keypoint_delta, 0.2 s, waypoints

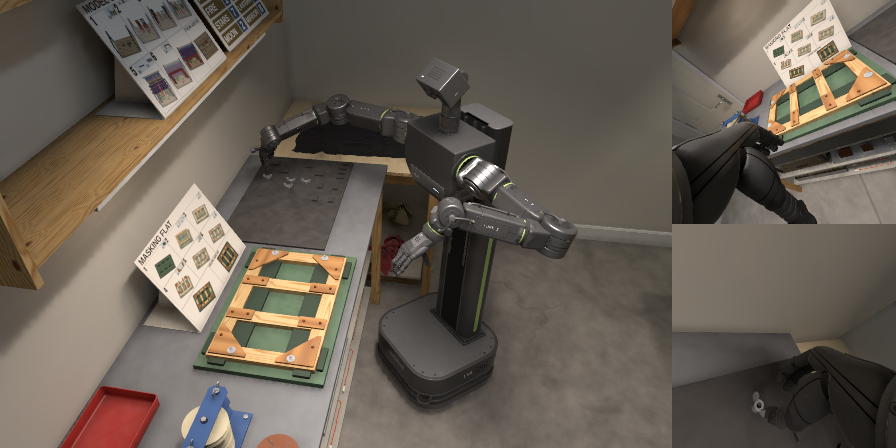R -336 1164 1988, 0 100 0, -37 0 93, 28, tips 13 19 105, 20 60 105, 5 59 105, -8 34 55, -18 33 50. L 180 1016 1150, 0 100 0, 97 0 23, 81, tips 13 10 103, 18 -89 104, 3 -90 105, -11 -90 102, -24 -88 86. Base. Camera 1243, -2 60 80, 100 3 0

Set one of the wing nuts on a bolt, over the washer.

R500527503499501501500500501t500500500i500500500r500500499l501500499 L500500499500501501501501500 B499500499
